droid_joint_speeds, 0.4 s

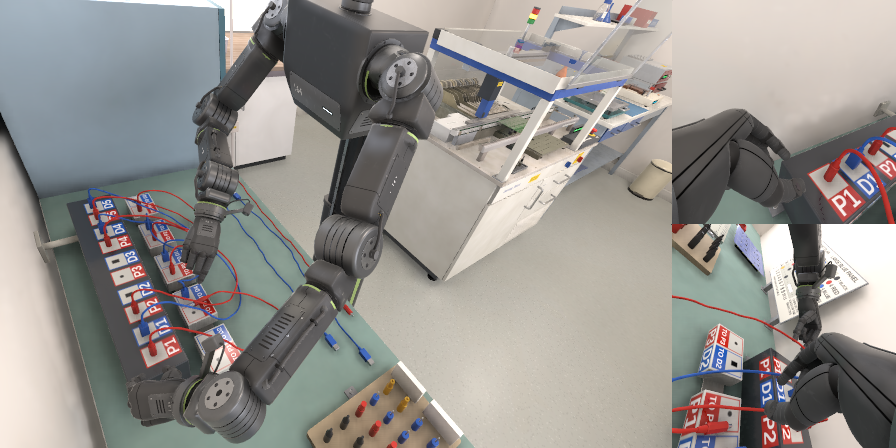R joints 33 15 -72 97 10 -45 15, 448 119 144, 33 12 -94, 44 86 26, 10, tips 13 23 104, 13 56 105, 6 37 62, -9 34 55, -18 33 50. L joints 37 23 0 37 79 -71 -32, 591 274 131, -16 -73 -67, -98 21 1, 13, tips 13 -21 104, 13 -58 106, 6 -37 62, -8 -33 56, -18 -32 50. Torso joints 934. Base. Camera 611 612 743, -56 -53 -64, -77 61 18

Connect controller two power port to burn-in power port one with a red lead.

[0.06, 0.09, -0.24, 0.01, -0.26, 0.20, -0.33, 0.87, 0.000, 0.000, 0.000, 0.000, 0.000, 0.000, 0.000, 0.000, 0.000, 0.000, 0.000, 0.000, 0.000, 0.000, 0.000, 0.00, 0.00, 0.00, 0.00, 0.00, 0.00, 0.00, 0.83, 0.000, 0.000, 0.000, 0.000, 0.000, 0.000, 0.000, 0.000, 0.000, 0.000, 0.000, 0.000, 0.000, 0.000, 0.000, 0.000, 0.000, 0.000, 0.000]
